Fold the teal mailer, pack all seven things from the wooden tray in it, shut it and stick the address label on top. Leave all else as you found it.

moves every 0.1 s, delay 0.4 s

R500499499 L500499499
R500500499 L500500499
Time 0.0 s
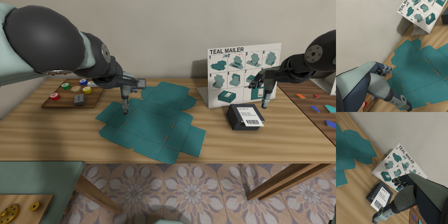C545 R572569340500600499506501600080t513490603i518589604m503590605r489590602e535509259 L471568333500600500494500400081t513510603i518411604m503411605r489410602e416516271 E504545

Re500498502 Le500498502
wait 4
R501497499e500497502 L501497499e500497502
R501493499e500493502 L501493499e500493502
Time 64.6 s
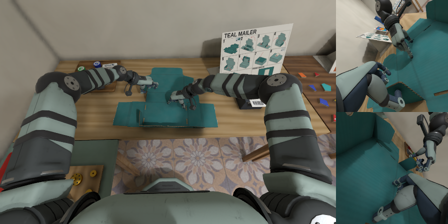C558 R510658363499600501405498532057t513491604i512584605m506536557r491535551e574571313 L470645378513599506408515465029t512489591i513433592m506463562r492466555e429566311 E499558

L467499465500507498500
Rt500515503m500501498 L465503468500507499500
L464511478500505499500
L462519488500503499500
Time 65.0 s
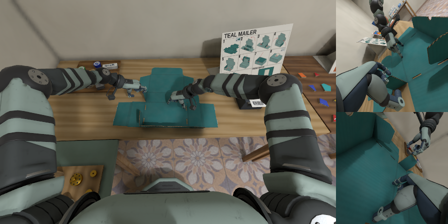C557 R510658363499600501405498532057t513491604i512585605m506537554r491536548e574571313 L455643363516599505405517474029t512489591i513433592m506463562r492466555e416558305 E499558

Rt500514503i501489503r500500499 L460526496
L462528500
L477518501
L493506501
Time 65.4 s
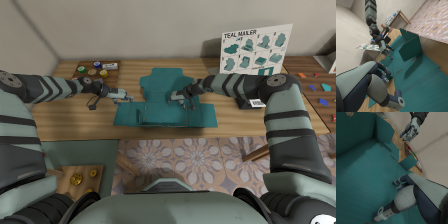C557 R510658363499600501405498532058t513491604i512585605m506538553r491536548e574571314 L439649354518598504404518481029t512489591i513433592m506463562r492466555e407559300 E499558

Rt500515503i501488502 L501500501
hold
hold
hold
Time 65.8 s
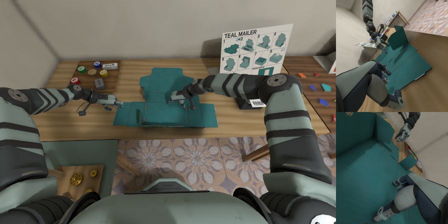C557 R510658363499600501405498532057t513490604i512584605m506538553r491536547e574571313 L431655354518598504404518481029t512489591i513433592m506463562r492466555e403568299 E499558

hold
L502500502
hold
hold
hold
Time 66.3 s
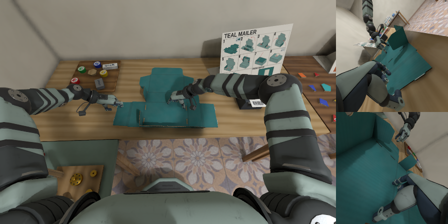C557 R510658363499600501405498532058t513491604i512584605m506538553r491536547e574571313 L430655354517598504404518480029t512489591i513433592m506463562r492466555e403568299 E499558

L504514502
L508525503
L511518502
L512505501
L514503499t501500500
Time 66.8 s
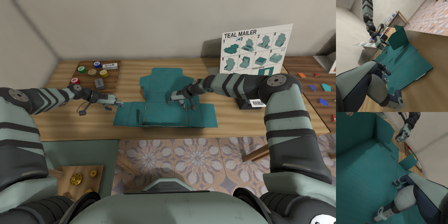C557 R510658363499600502405498532058t513491604i512584605m506538553r491536547e574571314 L431657355517598504404518481029t512489591i513433592m506463562r492466555e404570299 E499558

L513502499
L512503499
hold
Lt503496499
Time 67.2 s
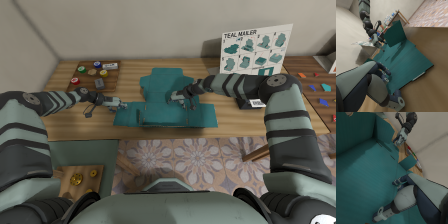C557 R510658363499600502405498532058t513491604i512584605m506538553r491536547e574571314 L435661355517598504404518480029t512489591i513433592m506463562r492466555e406572301 E499558

Lt504495499
L508503499t504494499
L507500499
L506497499t504493498
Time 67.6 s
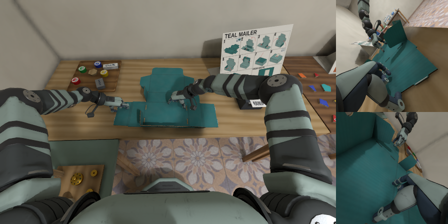C557 R511658363499600502405498532058t513490604i512584605m506538553r491536547e575571314 L437661356516599505403517480032t511492591i513433592m506463562r492466555e407571302 E499558

L506492500500500495500
L506488500501500491500t504493497
L508486500502500488500t503493497
L509484500503501487500t502493496
L511484500502501488500
L513487500502500490500
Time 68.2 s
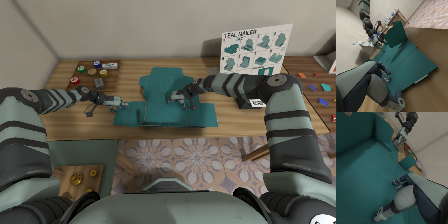C557 R511658363498600502405498532058t512490604i512584605m506538553r491536547e575571313 L436658355522597505405522480031t513491592i513433592m506463562r492466555e405572300 E499558

L512493500501500493500t500496498
Lt499498499
hold
Lt499500500
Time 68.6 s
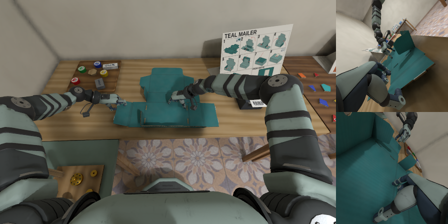C557 R511658363498600502405498532057t512490603i512583605m506538553r491536547e576571314 L438651355537593508409538482026t515486590i513433592m506463562r492466555e401575296 E499558

Rt501513503i501491502 L507505501500500500500t499501500
Rt501510503i501493502 L501512501499500504500t499501500
Rt501509502i501495501m500500501r500500501 L495519502498500508500t498501500
Rt501507502i501497501m500500502r500499502 L494523502498500509500
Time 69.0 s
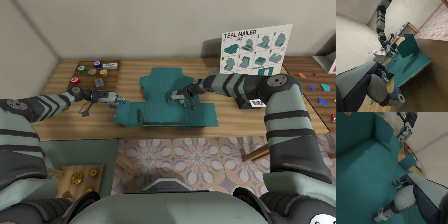C557 R511658363498600502405498532057t511490603i512583605m506538553r491536547e575571314 L438650355539592508410540482026t515486589i513433592m506463562r492466555e400576296 E499558

Rt501506502i501498501m500499503r500499503 L496521501498500508500
Ri501499500m500499503r500499503 L508512500499500505500t500501500
Rt501505502m500499503 L521501500500500500500
Ri501500500m500500503r500499502 L521485500502500493500t501501500
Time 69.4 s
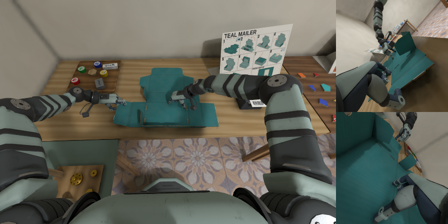C557 R511659363498600502405498532057t511490603i512583606m506538553r491536547e575571313 L436655355531595507407532481027t513487590i513433592m506463562r492466555e402577298 E499558

Rt501505502i501501500r500499502 L518473500503501486500t501497500
Rm500500502 L510470500503500483500
Rr500500502 L507471499503500482500
L513468500502500486500
